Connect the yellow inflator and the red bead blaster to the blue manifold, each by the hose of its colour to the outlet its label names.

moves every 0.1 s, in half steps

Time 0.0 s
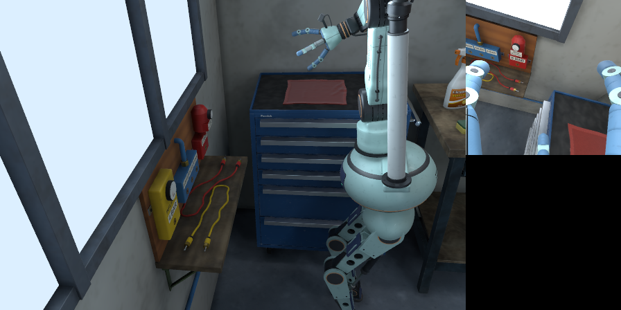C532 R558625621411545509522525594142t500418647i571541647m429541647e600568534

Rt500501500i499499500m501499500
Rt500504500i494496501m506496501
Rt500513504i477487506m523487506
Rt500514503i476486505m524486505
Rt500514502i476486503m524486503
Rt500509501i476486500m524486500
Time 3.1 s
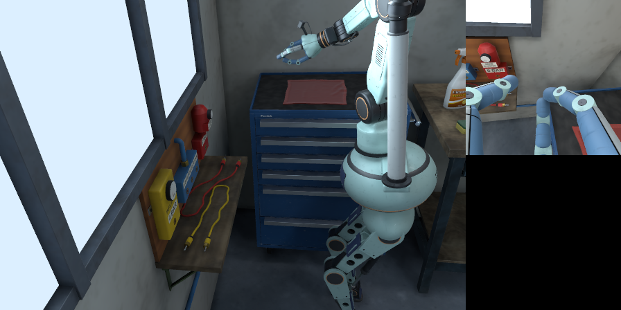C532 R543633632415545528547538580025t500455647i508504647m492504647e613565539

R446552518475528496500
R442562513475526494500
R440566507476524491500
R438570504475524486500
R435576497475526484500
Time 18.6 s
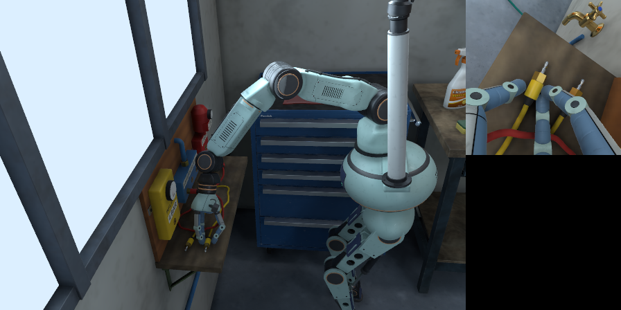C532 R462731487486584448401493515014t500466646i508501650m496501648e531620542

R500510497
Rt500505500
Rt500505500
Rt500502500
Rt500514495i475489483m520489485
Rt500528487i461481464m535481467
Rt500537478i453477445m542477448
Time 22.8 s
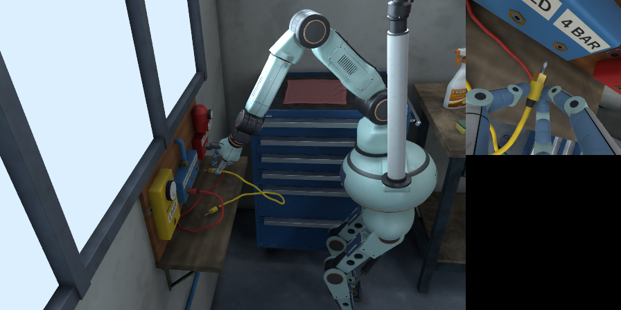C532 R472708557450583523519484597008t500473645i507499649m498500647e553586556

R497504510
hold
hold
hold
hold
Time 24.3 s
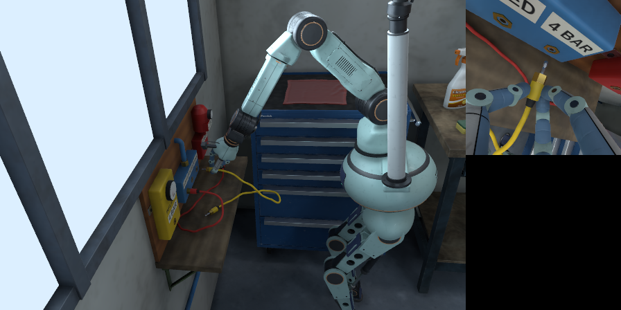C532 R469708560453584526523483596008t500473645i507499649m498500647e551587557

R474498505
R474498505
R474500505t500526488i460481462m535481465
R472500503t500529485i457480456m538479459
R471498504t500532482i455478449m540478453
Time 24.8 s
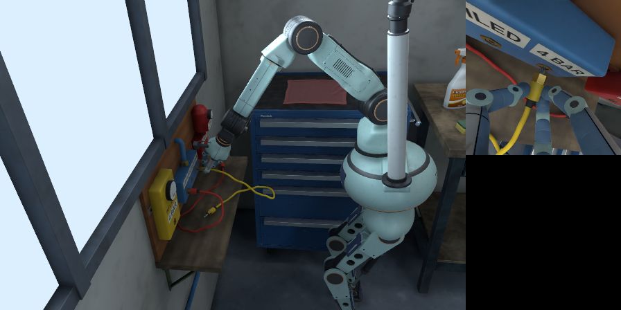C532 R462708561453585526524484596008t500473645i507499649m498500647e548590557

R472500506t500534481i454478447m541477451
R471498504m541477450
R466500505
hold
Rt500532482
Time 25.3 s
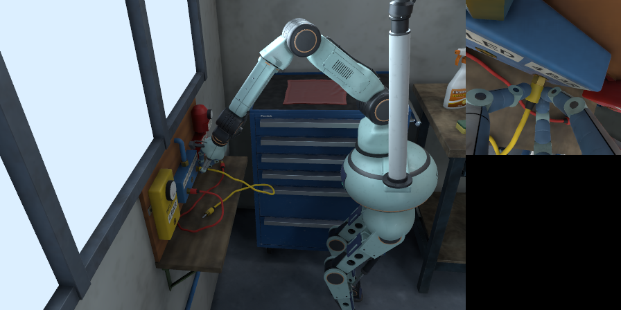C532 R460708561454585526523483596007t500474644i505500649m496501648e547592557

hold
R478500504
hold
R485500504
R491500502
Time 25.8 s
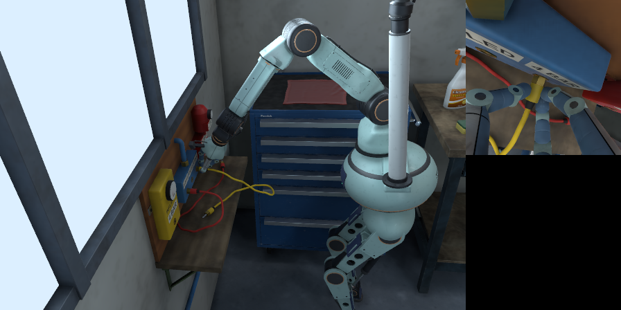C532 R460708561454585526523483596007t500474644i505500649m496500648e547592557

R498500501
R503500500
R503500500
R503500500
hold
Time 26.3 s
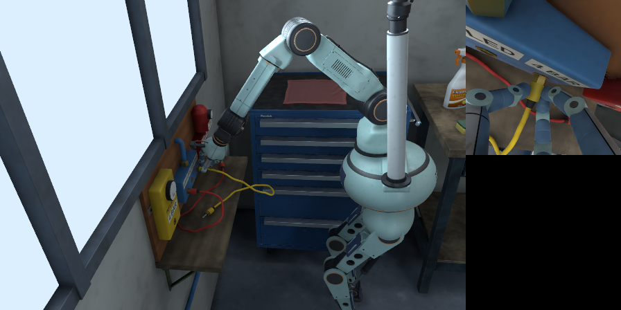C532 R460708561453584526524484596007t500474644i506500649m497501647e547591557

hold
Rt500496499i480492485m516492486
Rt500476500i502505499m496503499
Rt500475500
Rt500474499i500505498
Rt500496501
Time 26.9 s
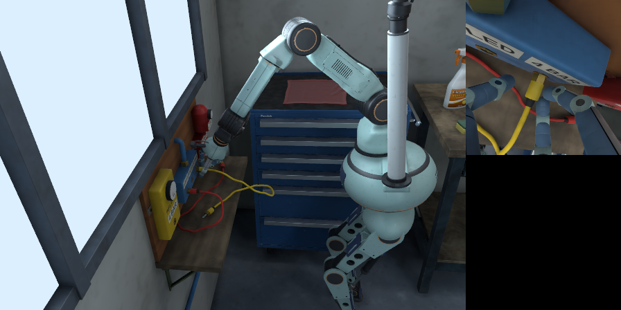C532 R461708561453585526524484596029t500448644i508504648m493503646e548591557

Rt500506502m500501500
Rt500510502i499500500
hold
hold
hold
hold
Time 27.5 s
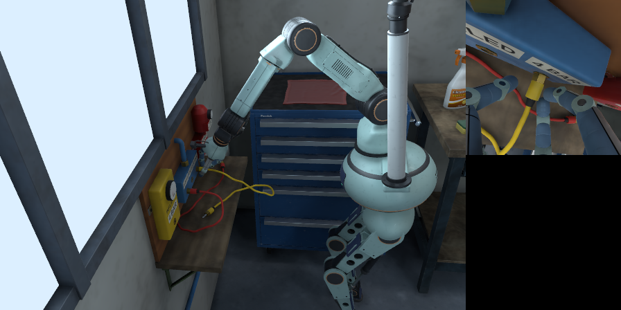C532 R461708561453585526524484596025t500455646i508504647m493504647e548591557

R503494498
R509486496
R516480491500496500500
R520478487499490498500
R524480482499482498500
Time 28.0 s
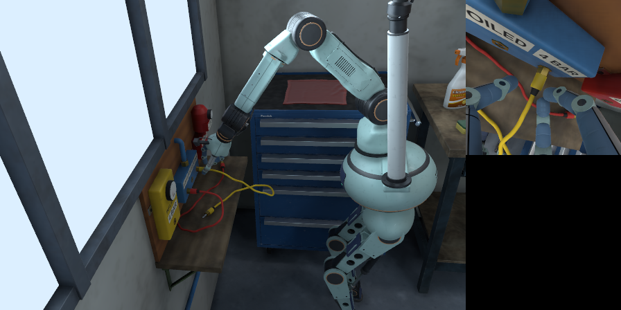C532 R464704559452585523519484597025t500455646i508504647m493504647e551587557

R528486477498476497500
R528496474498470497500
R527502472496466498500
R523508470496466498500
R518510471496466498500
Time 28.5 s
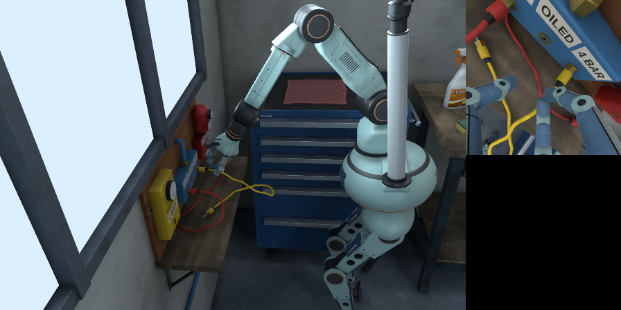C532 R471704551450586506489486598025t500455646i508504647m493504647e557582559

R517512472496464498500
R512514473496466501500
R508516474494466502500
R505522474494464502500
R500524473494466502500
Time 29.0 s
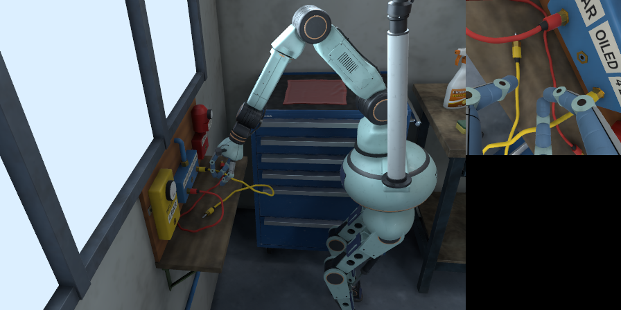C532 R474708542451586485457491590025t500455646i508504647m493504647e556583561

R495524474494466502500
R492526473494466505500
R488528474492466506500
R483530478492466506500
R480532477492468506500
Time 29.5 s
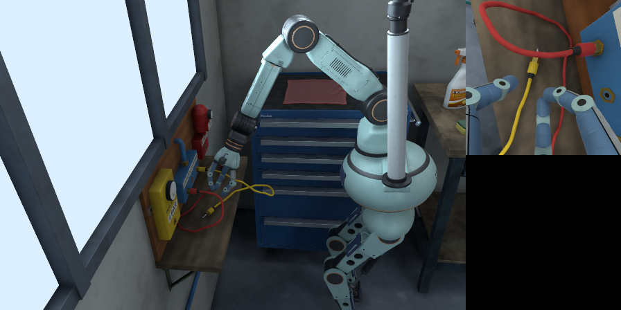C532 R471716535455582464431493572025t500455646i508504647m493504647e548591563

R480530480493472508500
R482528483493476508500
R486520488494482505500
R490512493495488504500
hold
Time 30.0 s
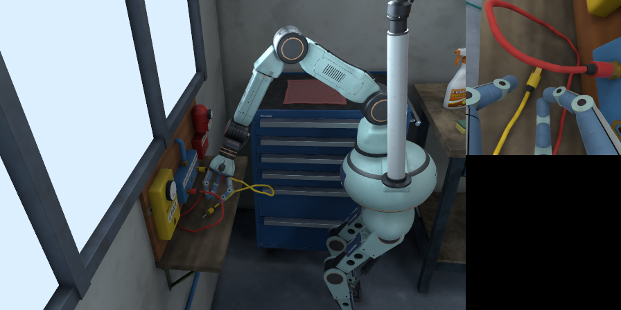C532 R467721531459578453419493559025t500455646i508504647m493504647e540599564

R500502500
hold
hold
R498506497t500504501i496498500m504498500
R495512494498498501500
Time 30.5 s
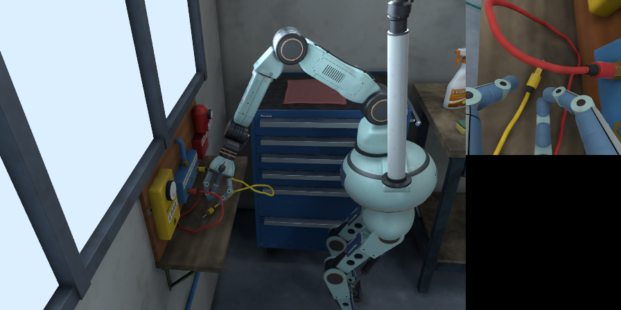C532 R467722530459578452419493559023t500457647i507504648m493503647e540600564

R491522492t500504500
R489528488497498502500t500505500
R492528489t500505500
R493522490t500505500
R494518492t500505500
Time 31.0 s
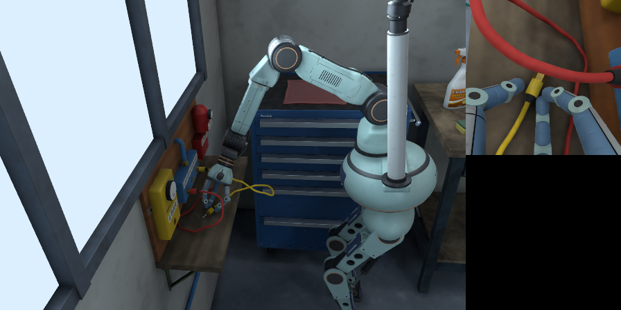C532 R464729527459576450418493558017t500464647i507503648m494503648e536606563

R495516494t500506500
R496512495t500505500
R498508497t500506500
R499506498t500506500
Rt500506500
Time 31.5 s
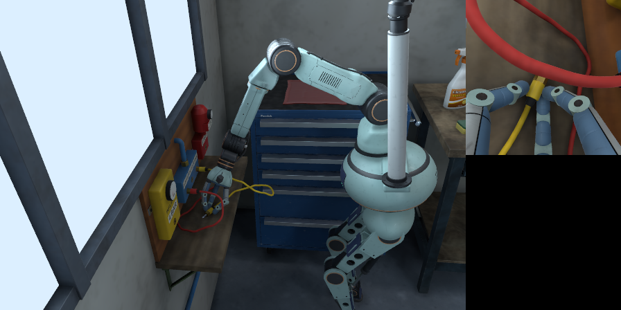C532 R464731527459576450418493558012t500471647i508503649m495503647e534608563

Rt500507497i486494492m511494493
R497506500501500502500t500521490i470484476m527484477
Rt500533481i459478457m538478459
Rt500535479i457478451m540478453
hold
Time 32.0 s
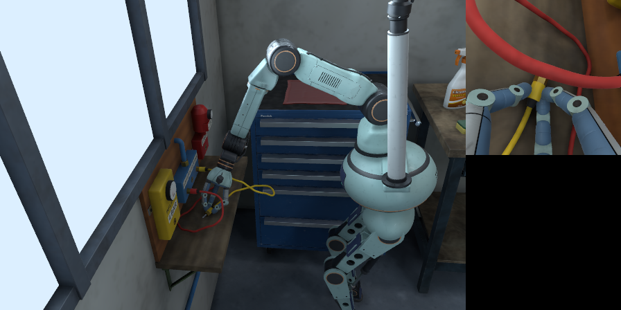C532 R464731526458576450418493557007t500475645i506501647m497502646e534608563

Rm539478454
hold
Rt500533481
R500502500
R502496503
R506490505502502499500
R511478512503508498500t500531483i459478455m538478458
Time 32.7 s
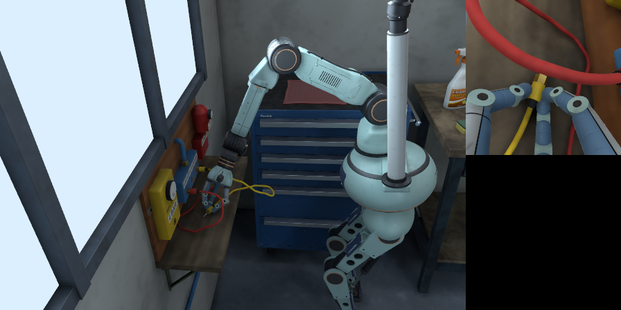C532 R465730527458577452419493559007t500475645i506501647m497502646e535607563

R517466520506514495500t500525487i464481465m533481467
R521456524511518494500t500523489i466482469m531482471
R525448526512522493500
R528444527515528494500
R525444524515532494500t500527486i462480463m534480465
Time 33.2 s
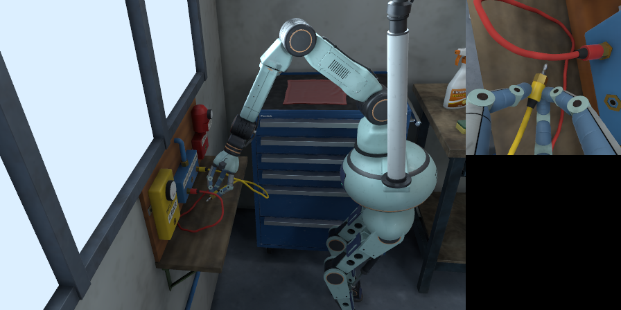C532 R471716535453583470433489574008t500475645i506501648m496502646e546593562

R521442512516532495500t500530483i460479457m537479459
R517442500516532498500t500533480i457478451m539477453
R513446480516532501500
R506452461514532502500t500533481m539477454
R497462437515532504500
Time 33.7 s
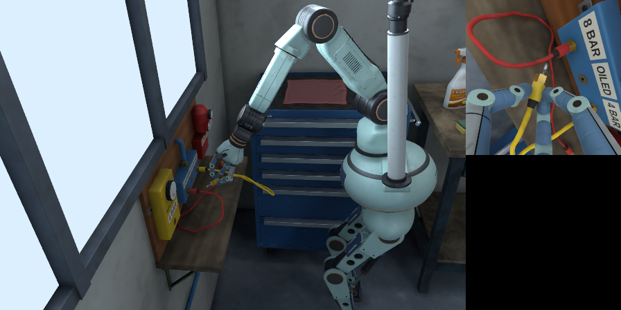C532 R473702533448586494456479587007t500475645i506501647m497502646e558582554

R490476420514530505500
R482492406512530506500
R477506402510530507500
R472516403507530510500
R469520408507530512500
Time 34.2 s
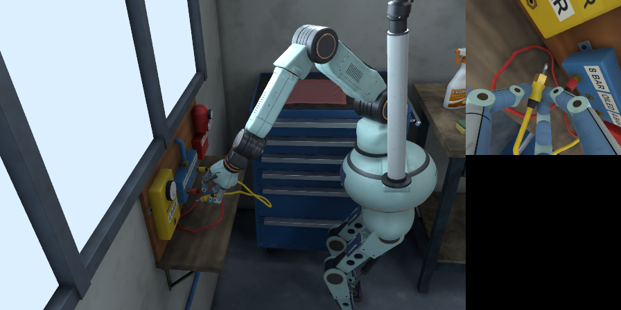C532 R467701506445581521487467593007t500475645i506501647m497502646e554591535

R468524414505530514500
R470526420504530515500
R474526432501528514500
R481522444500522513500
R487514462498516511500
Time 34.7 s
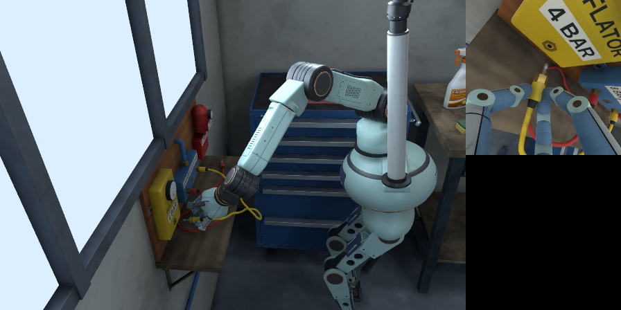C532 R460708488443573537515465592007t500475645i506501647m497502646e548611516

R492510476499510508500
Rt500530483i459478455m538478458
Rt500525488i464481465m533480467
R500500500t500523489i466482468m531482470
hold
hold
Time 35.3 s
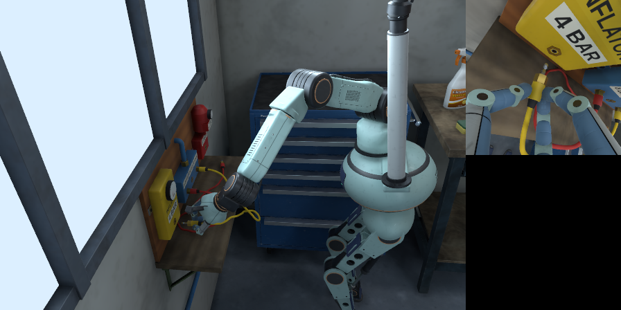C532 R460709486442572539519466592008t500475645i506501648m497502646e548615513

hold
hold
R494496502497504500500
R488496504496506501500
R484498505
R481498504498502501500
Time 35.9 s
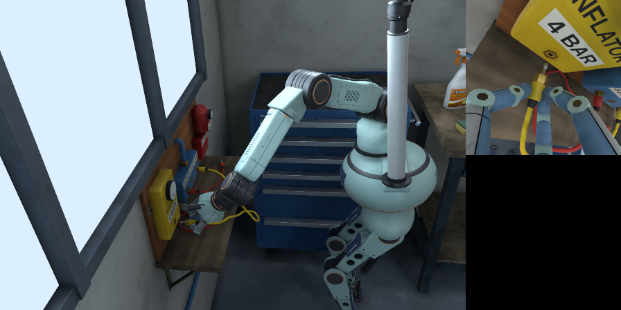C532 R458708486443572539521468592008t500475645i506501648m497502646e547616513

R476498505
R474500505
R474500505
R474500505
R474498505t500527486i462480463m534480465
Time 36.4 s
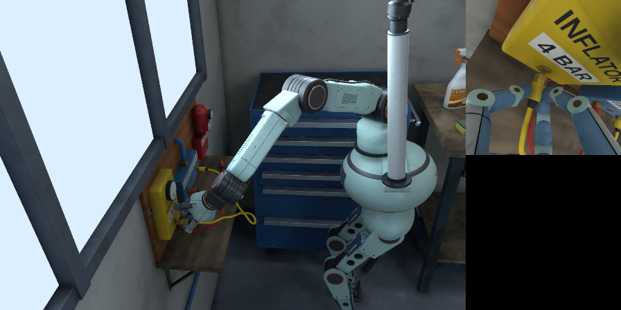C532 R452708488443572539522468592008t500475645i506501648m496502646e544620514

R472500506t500530483i460479457m537478459
R470500507t500533481i458477452m540477454
R469500508m540477453
R474500505
Ri459477452
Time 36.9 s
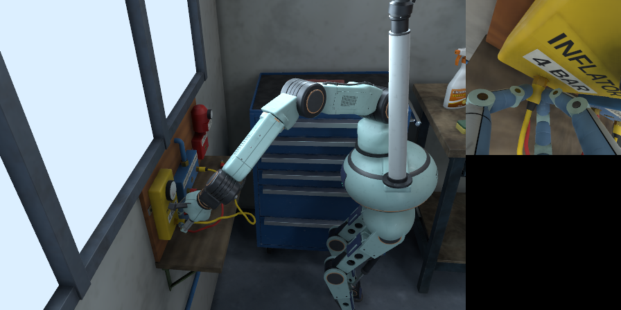C532 R448708488443573538521468592006t500476644i503502647m494503647e543623514

hold
hold
R486500505
R492500503t500531482
R498502501
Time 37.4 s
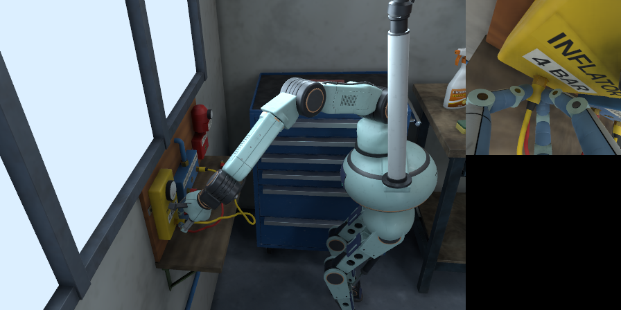C532 R448708488443573538521468592006t500476644i503502647m494502647e543622514

R504500502
R504500502
Rm541477453
R501500502500502500500
hold
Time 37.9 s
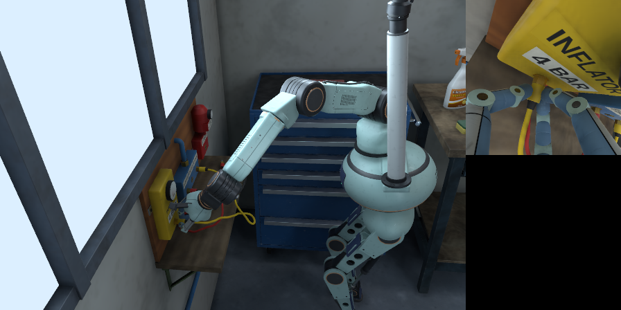C532 R449708488443572538522468592007t500476644i504501647m495503647e543622514

hold
Rt500515493i471484473m530483474
Rt500476501i503503500m498501500
R503500500t500474501
Rt500473500i502503499
Rt500483499
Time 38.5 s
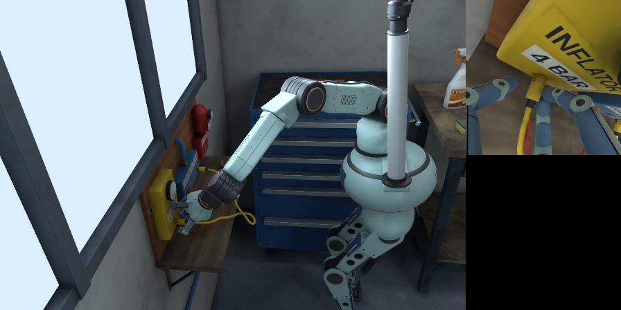C532 R449708488443572539522468592027t500451645i508503647m493504647e543622514

Rt500496501
Rt500503502m500500499
Rt500506501
Rm500500498
Rt500502500m501499498
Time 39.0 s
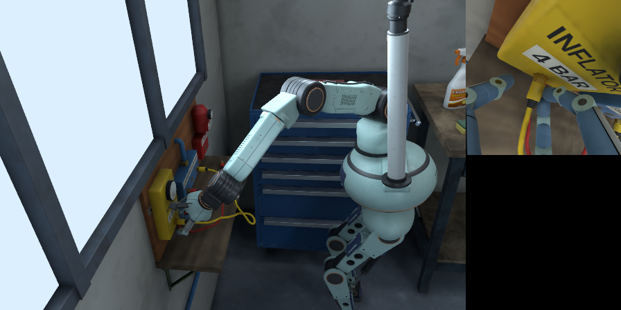C532 R449708488443572539522468592028t500451646i508504646m493504645e543622514

Rm501499499
Rm501498500
Rm502498501
R506494498m502498502
R512486496m502498502
R522476503500502500500
R531470514498506501500m501500499
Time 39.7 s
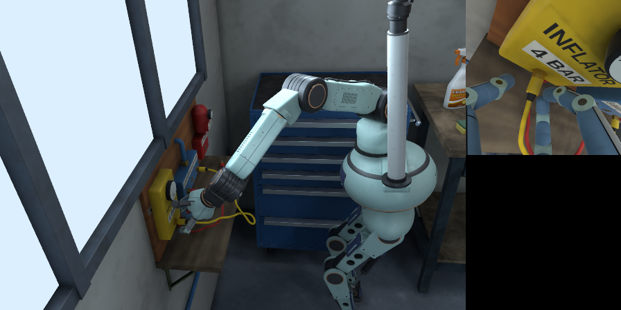C532 R451706488443572539522468592027t500451646i508504646m493503648e545618514

R541464534497512502500t500499500m500501498
R550462553496516501500
R556466571496520501500
R555474583494522502500
R553478593494524502500
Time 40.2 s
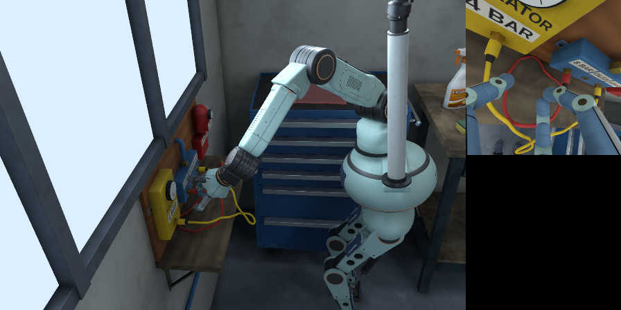C532 R465696504447573544537473589028t500450646i508504646m493504647e552600524

R549484596494524502500
R544492595494524502500
R542498599495526504500
R536504598497526502500
R531510602494526502500
